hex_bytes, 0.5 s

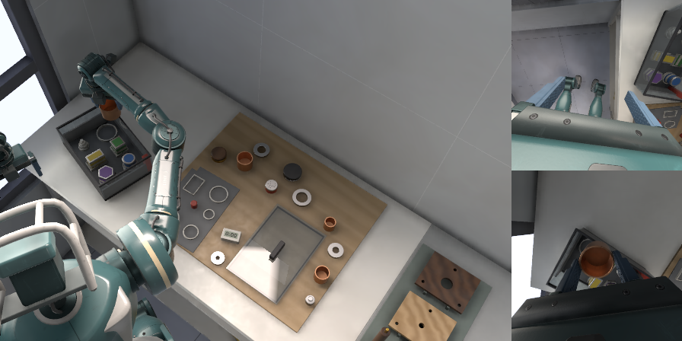R -410 1424 1065, 1 99 14, 99 0 -11, 58. L -600 1358 751, 0 100 0, 81 0 58, 110. Base. Camera 2386, 2 86 51, 100 -3 0

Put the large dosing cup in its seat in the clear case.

75868DABB7F87FD8077DD800800800800800800000800800800
